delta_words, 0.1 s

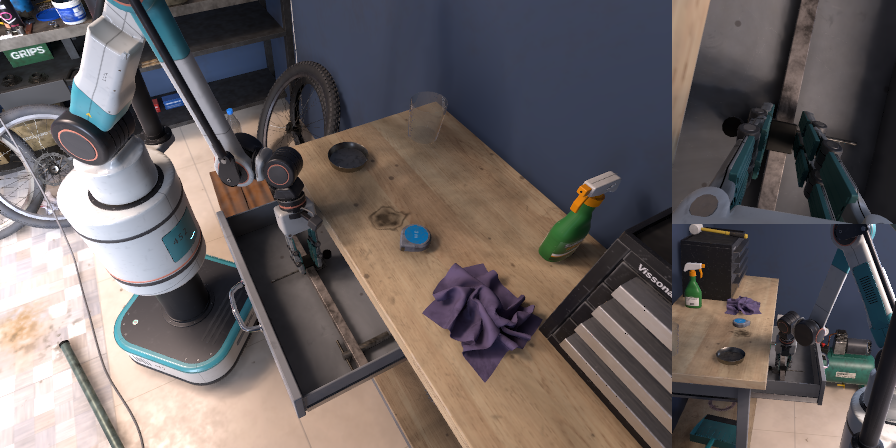R -76 824 572, 16 94 -30, -89 1 -45, 31. Camera 873, 0 77 64, 100 1 0

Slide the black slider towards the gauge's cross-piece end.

R near 1 close 31
